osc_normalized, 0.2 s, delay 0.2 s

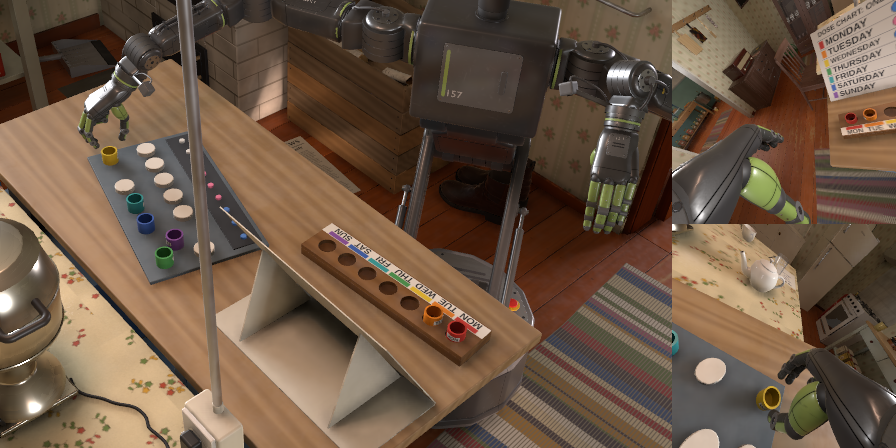R 279 -794 74, -1 0 -100, 61 -79 0, 44, tips 14 17 124, 24 76 125, 7 77 125, -10 40 66, -22 39 59. L 436 246 285, 0 0 -100, -100 0 0, 96, tips 15 12 123, 21 -106 124, 4 -106 125, -13 -107 122, -28 -104 102. Base. Camera 1689 77 1262, -72 -17 -67, -26 96 4

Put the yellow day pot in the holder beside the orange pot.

[0.003, -0.005, -0.059, 0.000, 0.000, 0.000, 0.07, 0.000, 0.000, 0.000, 0.000, 0.000, 0.000, 0.000, 0.000, 0.000, 0.000, 0.000, 0.000, 0.000, 0.000, 0.000, -0.001, 0.002, -0.001, 0.000, 0.000, 0.000, -1.00, 0.000, 0.000, 0.000, 0.000, 0.000, 0.000, 0.000, 0.000, 0.000, 0.000, 0.000, 0.000, 0.000, 0.000, 0.000, 0.000, 0.000, 0.000]
